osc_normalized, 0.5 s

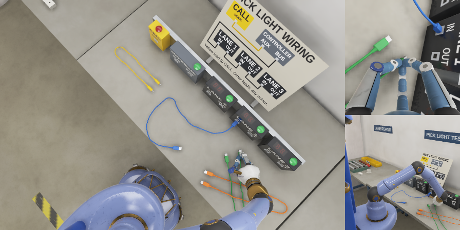R 608 -112 30, 41 53 -74, 91 -23 33, 1, tips 0 -9 146, 7 3 145, -7 4 145. Base. Camera 390 88 1143, 11 13 -98, 72 -69 -1

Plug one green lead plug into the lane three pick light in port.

[-0.029, -0.043, 0.042, 0.127, -0.089, 0.002, 0.61, 0.000, -0.087, 0.007, 0.083, 0.050, 0.018, -0.087, 0.050, 0.013, 0.000, 0.000, 0.000]
